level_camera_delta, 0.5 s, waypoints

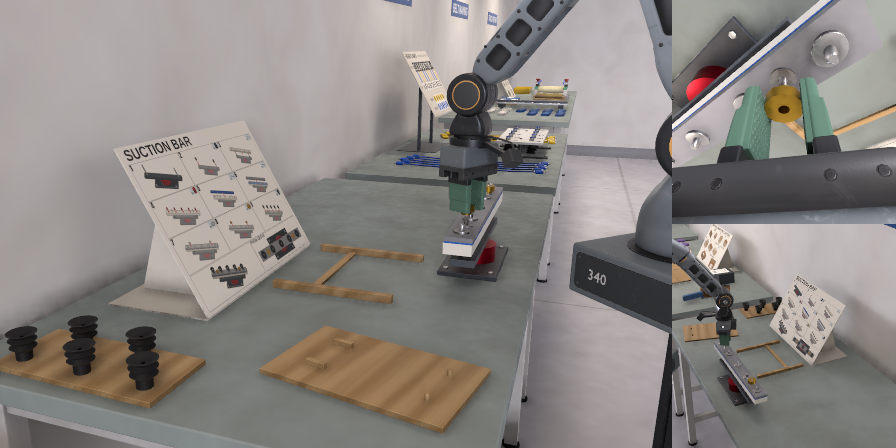R 228 263 1089, 0 100 0, -75 0 -66, 27. Base. Camera 416, 0 27 96, 100 0 0

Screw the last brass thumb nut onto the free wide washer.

R500513500499500500473 B500500500
